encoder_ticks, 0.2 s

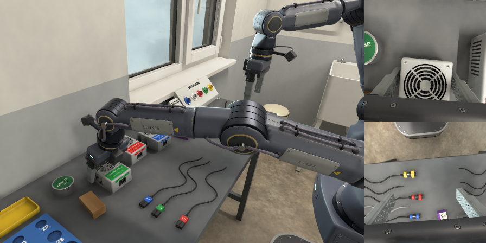R joints -31 33 7 80 -20 80 43, 445 3 225, 0 0 -100, 0 100 0, 110. L joints 17 73 -1 18 -13 66 -19, 740 404 22, 31 -1 -95, -4 -100 0, 84. Torso joints 437. Camera 265 759 508, 45 -75 -48, -84 -54 6
1696,2428,2131,2964,1818,2954,2542,110,2237,2875,2042,2253,1902,2800,1829,84,437

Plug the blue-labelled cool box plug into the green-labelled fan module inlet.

1696,2428,2131,2964,1818,2954,2542,110,2237,2875,2042,2254,1902,2800,1829,58,437
